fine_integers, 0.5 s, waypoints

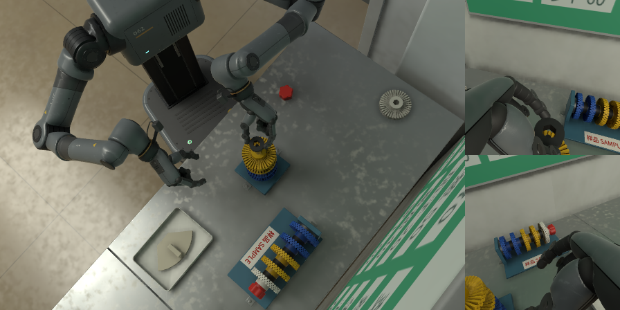R 535 -153 234, 21 67 -71, 91 -39 -9, 37, tips 17 9 124, 27 82 125, 6 44 74, -13 40 66. L 576 32 261, 41 -49 -77, -70 -71 8, 23, tips 17 -17 124, 26 -69 125, 6 -45 63, -14 -43 56. Base. Camera 978 -137 1534, -31 7 -95, 55 82 -12
53518,-15306,23372,-21348,-13475,-7966,3718,1713,936,12370,2679,8240,12487,560,4367,7440,-1311,4016,6630,57603,3208,26054,24952,-9805,8550,2338,1739,-1726,12354,2555,-6935,12490,560,-4493,6347,-1353,-4253,5625,0,0,0

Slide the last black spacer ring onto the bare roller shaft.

53532,-15314,23365,-21350,-13474,-7964,3728,1693,911,12368,2695,8255,12487,560,4368,7452,-1339,4094,6553,57534,3272,24754,24935,-9819,8549,838,1887,-2586,12243,2451,-6095,12286,560,-4494,6381,-1338,-4221,5695,4,0,-1
